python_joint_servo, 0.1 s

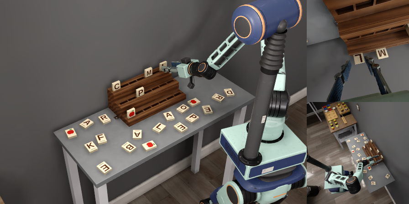R joints 29 48 55 132 14 -55 134, 607 187 159, 87 27 -40, -31 95 -3, 53. Torso joints 383. Base. Camera -923 831 1245, 74 -27 -62, -34 -94 0
arm.servo_j([0.512, 0.840, 0.955, 2.304, 0.252, -0.953, 2.337])
arm.gripper.move(0.053)
torso.move(0.383)
base.move(0.000, 0.000, 0.000)

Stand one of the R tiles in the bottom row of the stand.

arm.servo_j([0.528, 0.614, 0.951, 2.354, 0.506, -0.728, 2.212])
